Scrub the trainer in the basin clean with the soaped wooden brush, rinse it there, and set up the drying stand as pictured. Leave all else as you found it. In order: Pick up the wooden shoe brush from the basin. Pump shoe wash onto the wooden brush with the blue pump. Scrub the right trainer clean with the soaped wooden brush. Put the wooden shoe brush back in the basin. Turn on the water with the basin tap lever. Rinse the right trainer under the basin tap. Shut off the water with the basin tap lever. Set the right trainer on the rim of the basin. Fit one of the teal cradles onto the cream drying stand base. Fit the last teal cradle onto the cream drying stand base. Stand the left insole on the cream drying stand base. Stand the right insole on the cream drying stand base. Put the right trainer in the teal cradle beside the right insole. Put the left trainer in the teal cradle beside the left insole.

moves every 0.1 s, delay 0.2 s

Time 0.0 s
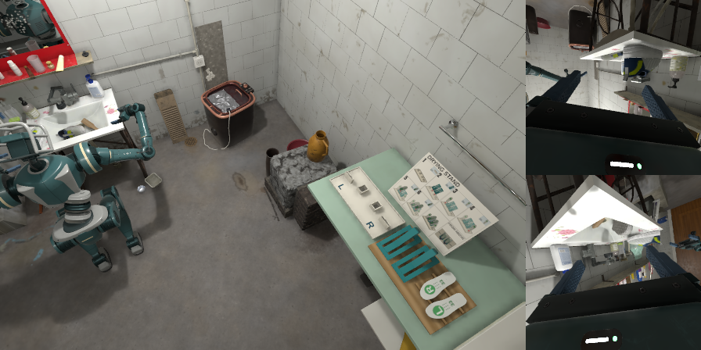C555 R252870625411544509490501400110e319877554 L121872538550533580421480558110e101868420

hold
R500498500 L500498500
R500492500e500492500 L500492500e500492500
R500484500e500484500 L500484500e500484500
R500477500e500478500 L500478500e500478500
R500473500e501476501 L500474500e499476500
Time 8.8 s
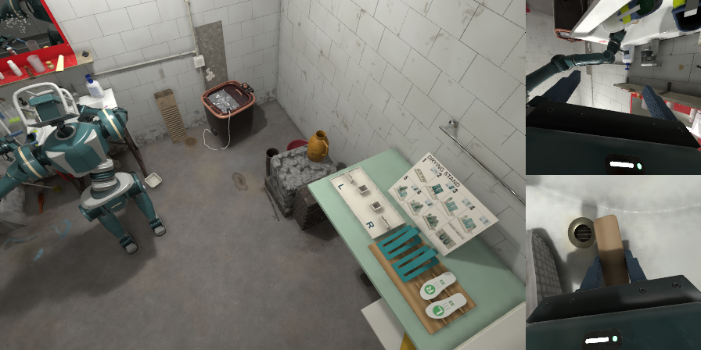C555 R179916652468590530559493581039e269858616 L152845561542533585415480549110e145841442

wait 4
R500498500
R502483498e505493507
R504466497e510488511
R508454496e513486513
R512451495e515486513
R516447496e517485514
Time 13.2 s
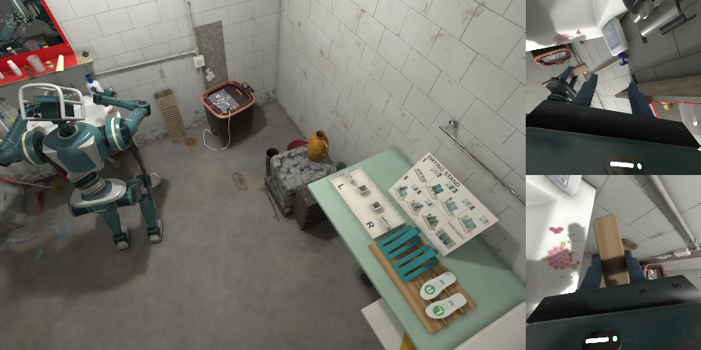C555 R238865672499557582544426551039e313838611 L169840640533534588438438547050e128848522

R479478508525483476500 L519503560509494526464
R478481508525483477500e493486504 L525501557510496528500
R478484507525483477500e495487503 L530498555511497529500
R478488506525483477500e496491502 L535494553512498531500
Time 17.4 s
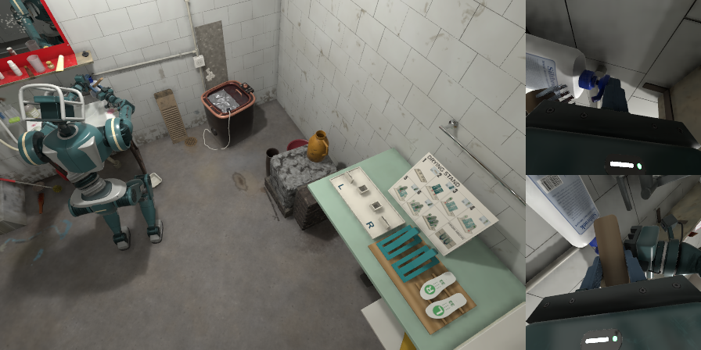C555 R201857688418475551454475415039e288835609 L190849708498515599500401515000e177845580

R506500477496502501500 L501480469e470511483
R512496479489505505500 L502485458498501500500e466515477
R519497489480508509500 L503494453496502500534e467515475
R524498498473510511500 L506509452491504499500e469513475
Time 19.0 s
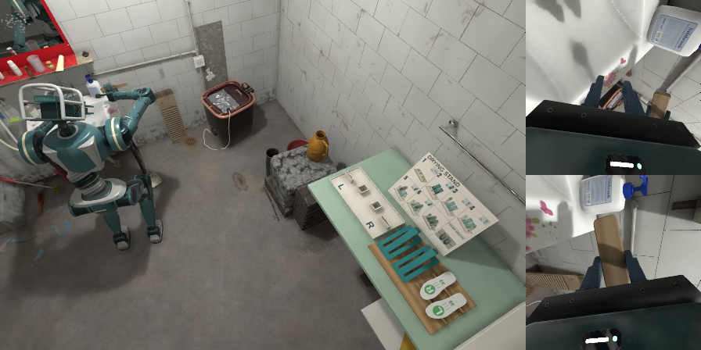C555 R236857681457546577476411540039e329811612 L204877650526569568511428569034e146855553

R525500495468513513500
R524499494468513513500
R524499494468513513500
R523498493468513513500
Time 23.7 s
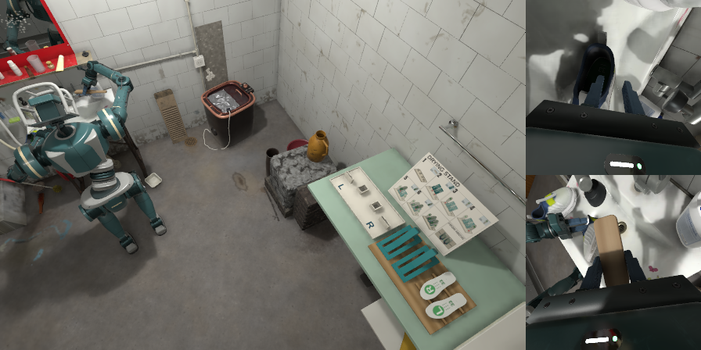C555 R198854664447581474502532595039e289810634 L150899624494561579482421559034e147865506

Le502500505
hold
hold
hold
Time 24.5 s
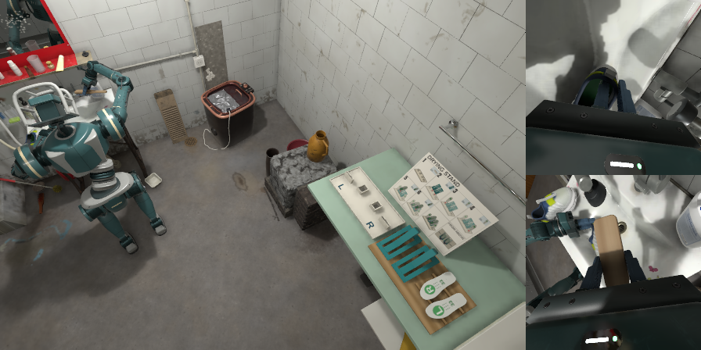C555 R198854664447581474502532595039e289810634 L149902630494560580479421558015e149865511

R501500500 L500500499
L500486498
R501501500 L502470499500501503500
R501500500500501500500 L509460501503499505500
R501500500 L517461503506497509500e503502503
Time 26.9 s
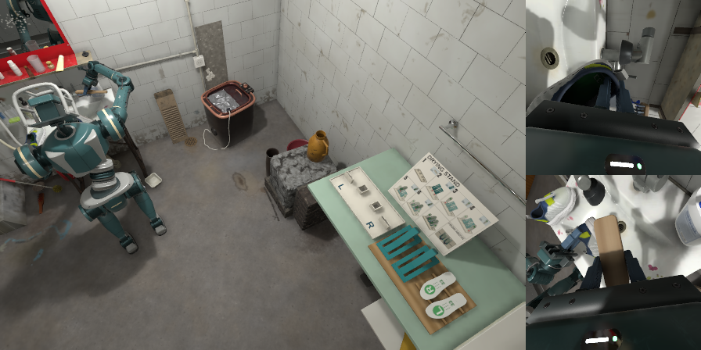C555 R199854664447581475503532595039e290811635 L170872634452519586506403525011e170876519

L494500508494505478500
L489508508494504477500
L489520509494505476500e487491503
L491525509494505475500e486490502
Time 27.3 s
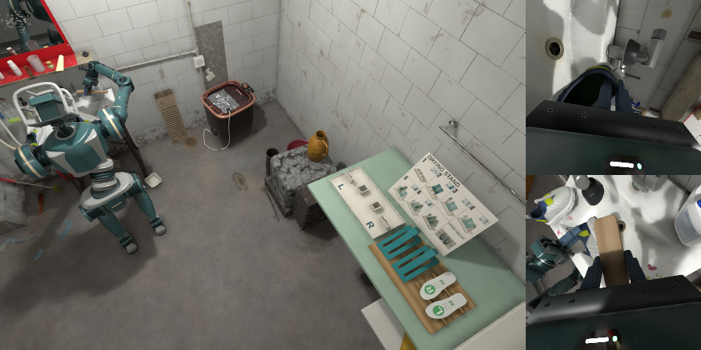C555 R199854664447581474503532595039e290811635 L168873637463535586485406532009e167874521

L492527508493505475500
L494529506493506475500
L494530505493506475500
L495531503493505475500
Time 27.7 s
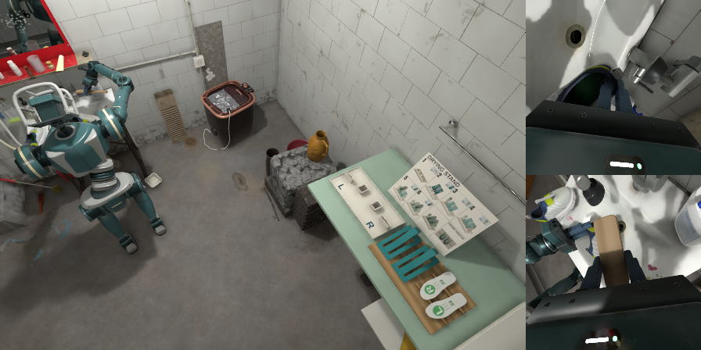C555 R199854664447581474503532595039e290811635 L165882640482551584460418541009e163871522

L496528503493504476500
L497526502494504478500
L499516501496503485500
L499508500498501492500
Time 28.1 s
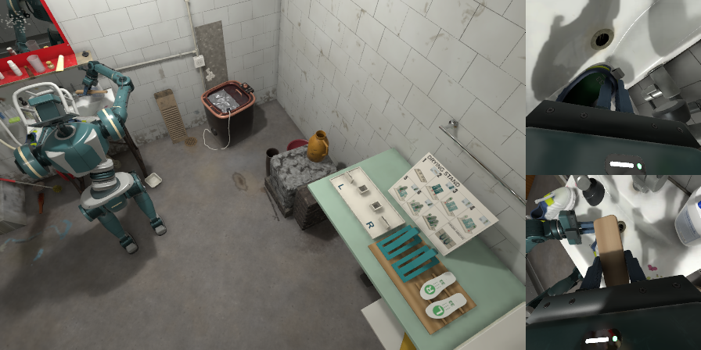C555 R199854664447581474503532595039e290811635 L162896642512562578436445553009e160866525

hold
hold
L501500499
hold
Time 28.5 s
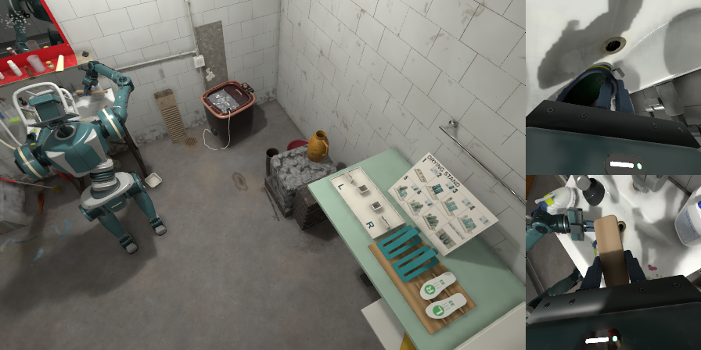C555 R199854664447581474503532595039e290811635 L161900642520562576432453556009e160866526

L500500500500500499500
hold
hold
L502504497499503500500
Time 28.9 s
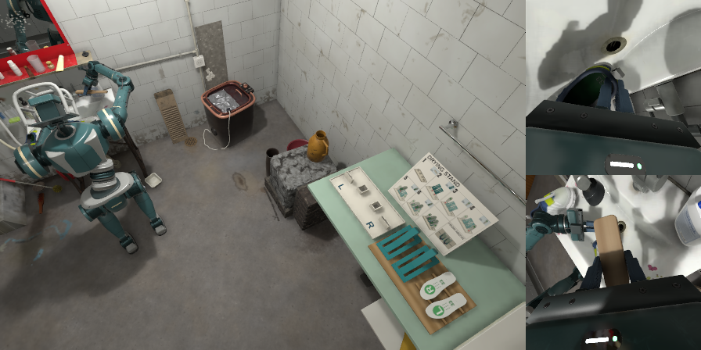C555 R199854664447581474503532595039e290811635 L161900642520562576432453556009e160866526

L504509495498505501500
L504512494497506502500
L504512494497506503521
L502507497498504501500
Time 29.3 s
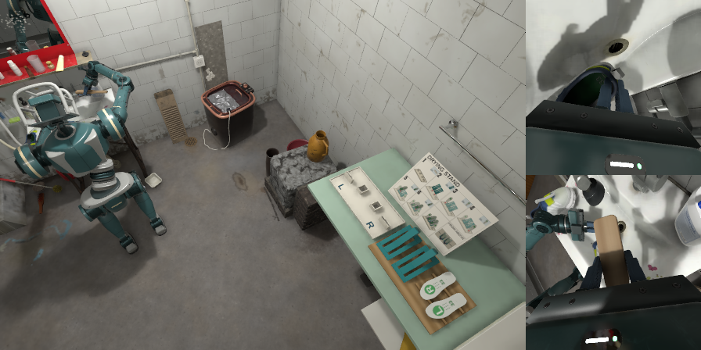C555 R199854664447581474503532595039e290811635 L162903641522564574435453560009e160866526

hold
hold
hold
hold
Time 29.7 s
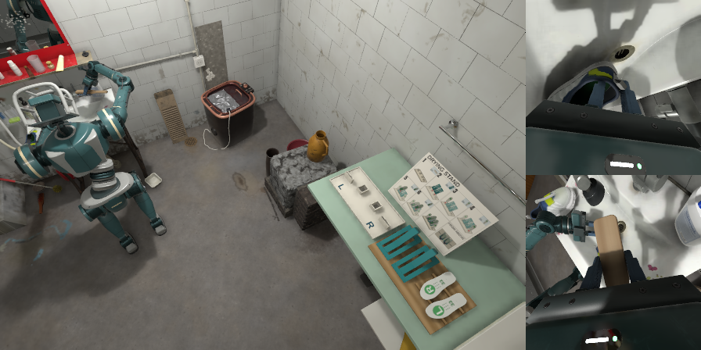C555 R199854664447581474503532595039e290811635 L163905640525566571439454564030e160865527

L500499498
L498492492
R500500500 L496484485500500501504e485500484
L497482482500501505500
L503484482501503511500
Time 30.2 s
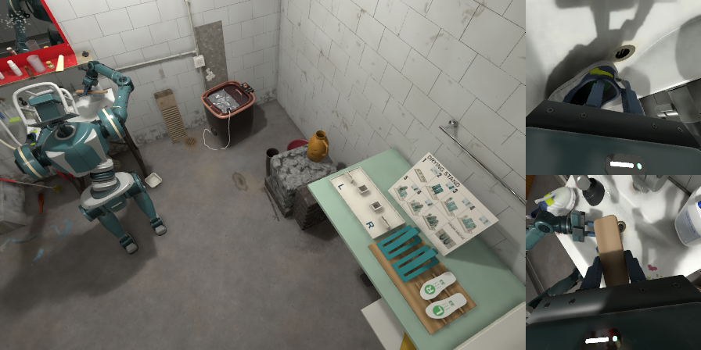C555 R199854664447581474503532595039e290811635 L163904639525566571439454564030e159866525

L511488484502506518500
L516490485502508525500
L519491486502508527500
L518492488502507525500
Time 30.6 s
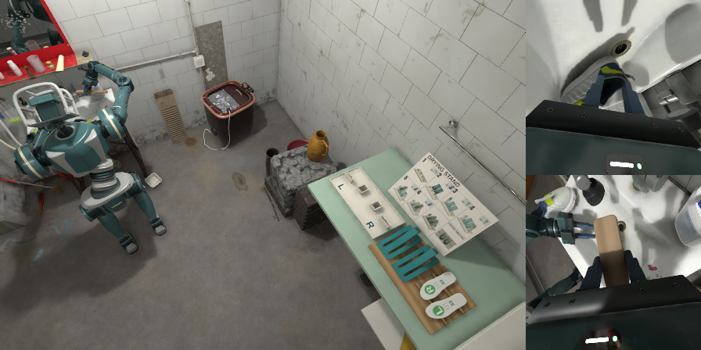C555 R199854664447581474503532595039e290811635 L165896630515569571453442566034e153866516

L511495492502505516500
L505498496501502507500
L501500499500501502500
L501500500
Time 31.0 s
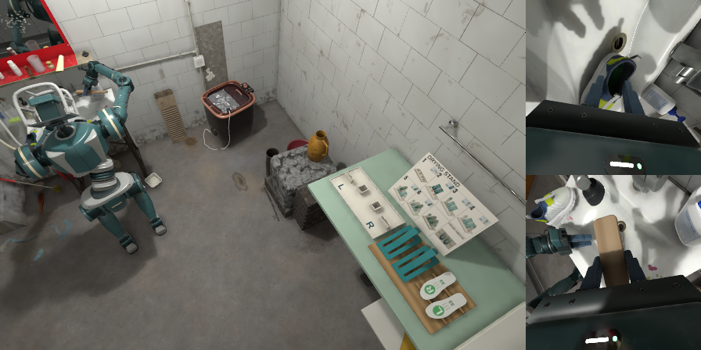C555 R199854664447581474503532595039e290811635 L171894626501569572477430568034e153867515

hold
L500500500500500500500
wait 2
L507495515491504511500
L513490529483508521500
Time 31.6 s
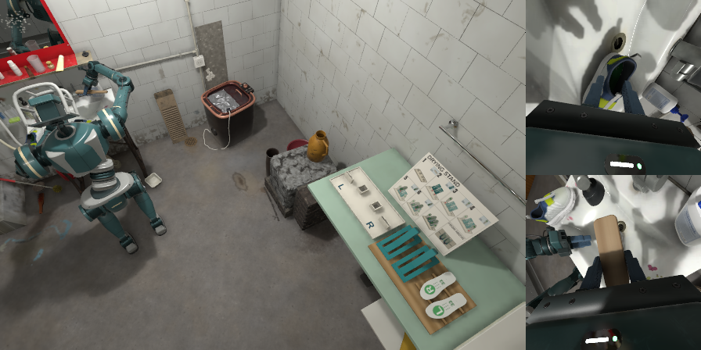C555 R199854664447581474503532595039e290811635 L171894626500569572479429568034e153867515

L516486536480510525500
L511491532481509522500e527460561
L506500526487506515500e526470543
L500511520493503508500
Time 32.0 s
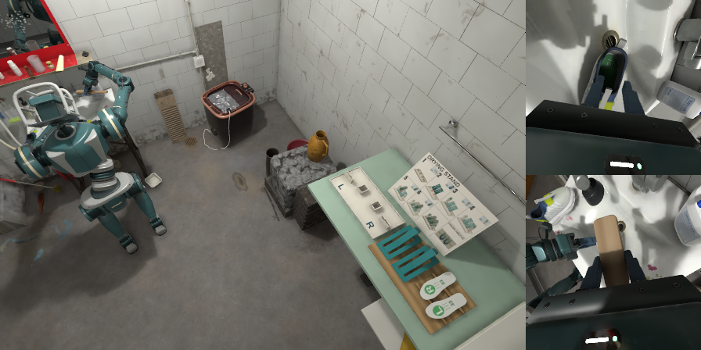C555 R199854665447581475503532595039e290811635 L176890638486582555505445583034e158858534

L496520516
L494523514500500501500
L494524513
L495522513501500500466
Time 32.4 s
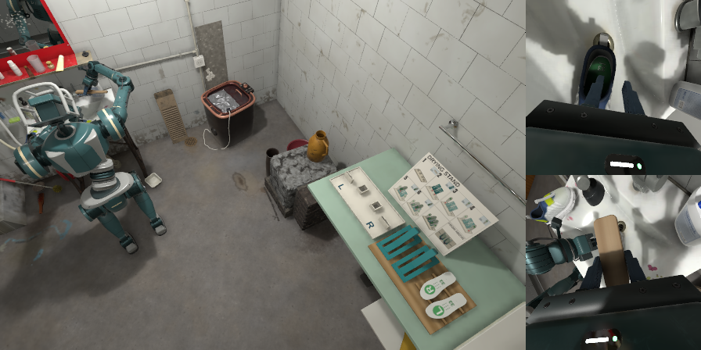C555 R199854664447581475503532595039e290811635 L176895646479585547514455588034e168849547

L497514508
hold
L500500500500500500500
hold
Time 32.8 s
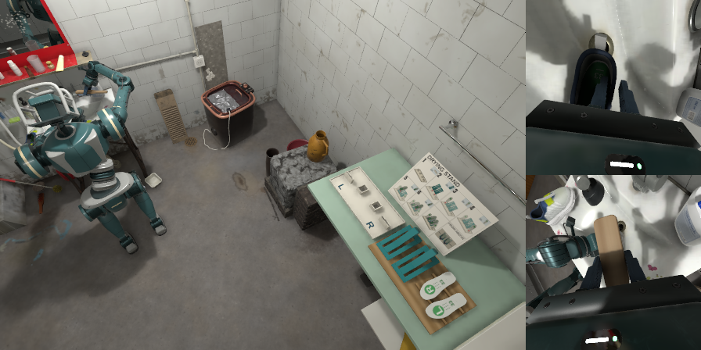C555 R199854664447581474503532595039e290811635 L174903650479585548514454588012e174849550

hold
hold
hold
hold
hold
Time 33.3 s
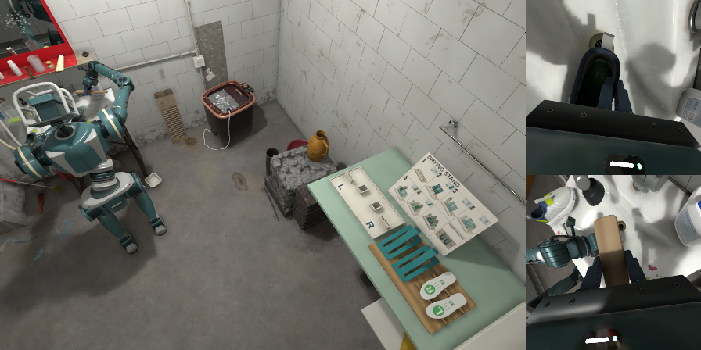C555 R199854664447581474503532595039e290811635 L174903650479585548514454588006e174849550

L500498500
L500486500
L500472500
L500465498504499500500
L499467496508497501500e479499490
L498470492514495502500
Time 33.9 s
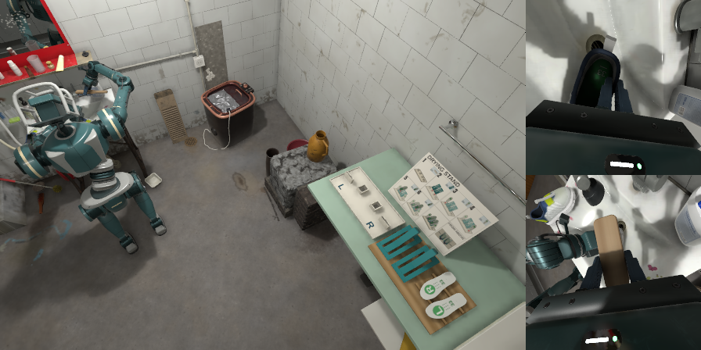C555 R199854664447581474503532595039e290811635 L174895650479585548514454587008e173848550

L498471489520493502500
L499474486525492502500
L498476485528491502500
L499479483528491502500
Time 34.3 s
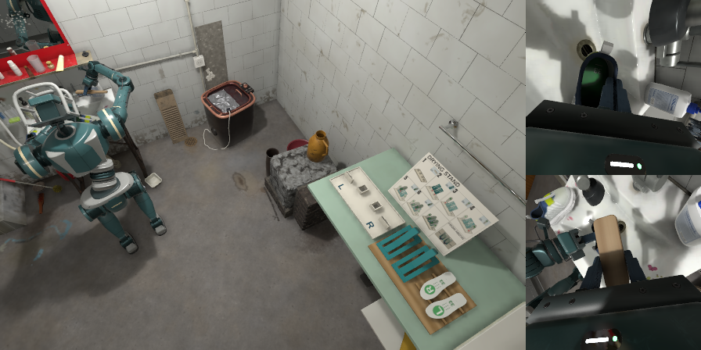C555 R199854664447581474503532595039e290811635 L173881645470567568509431572004e161853540

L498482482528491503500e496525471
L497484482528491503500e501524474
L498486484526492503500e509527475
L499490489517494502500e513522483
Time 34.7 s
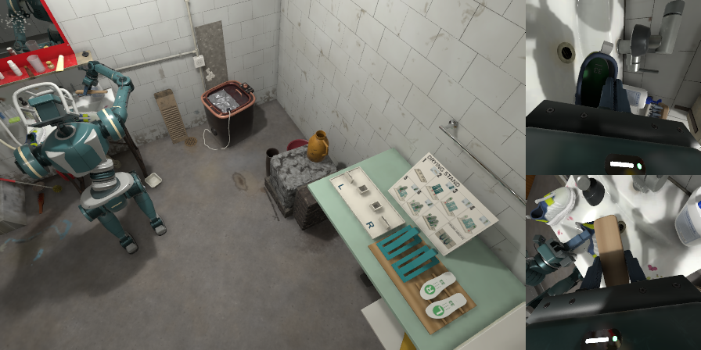C555 R199854664447581474503532595039e290811635 L172874638458534584504408540003e159864527

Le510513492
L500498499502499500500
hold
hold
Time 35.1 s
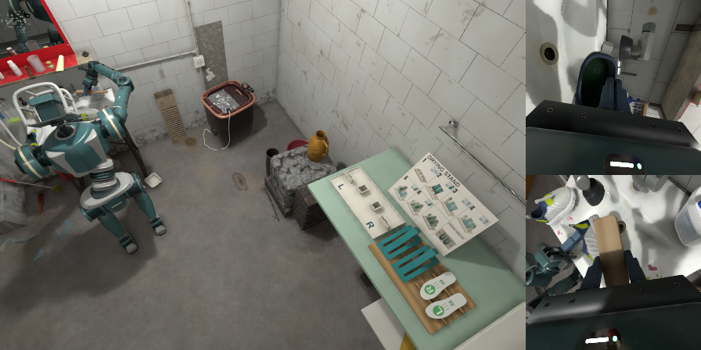C555 R199854664447581474503532595039e290811635 L172871635453521586504403526003e163870523

hold
L499507507492506497500
L500516513483511494500
L500519514480514492500
L502520513480514492500e485476514
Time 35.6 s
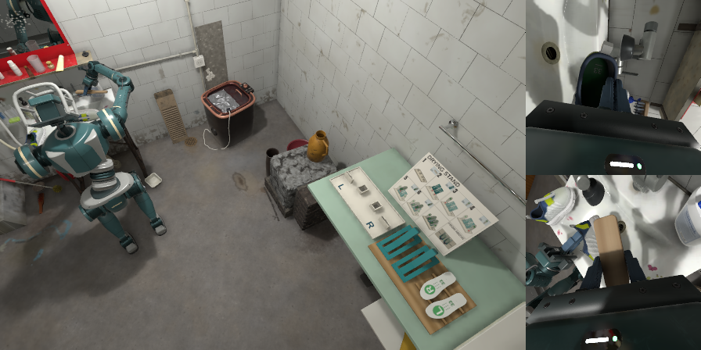C555 R199854664447581474503532595039e290811635 L172873637458529586503406533003e160868524

L501520513480514492500
L501522512479513492500
L502524511479513492500
L502523510481513493500
